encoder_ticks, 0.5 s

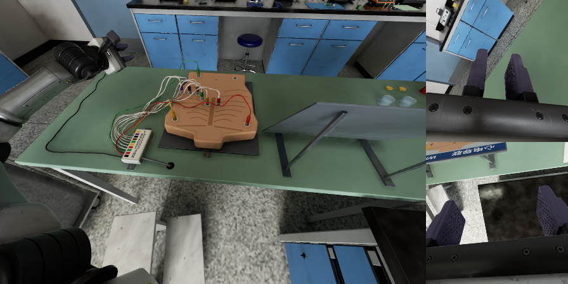R joints 127 40 -82 50 -80 108 -14, 584 -398 399, 37 21 -91, 50 -86 0, 94. L joints 111 95 -98 102 -123 32 -27, 523 633 173, 95 18 -25, -12 -52 -85, 26. Torso joints 89. Camera 220 39 426, 47 31 -83, 55 -84 0
3496,2508,1111,2611,1142,3281,1890,94,3314,3128,929,3207,649,2418,1741,26,89

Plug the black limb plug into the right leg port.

3495,2509,1111,2614,1142,3280,1891,94,3310,3062,932,2923,660,2459,2086,26,90
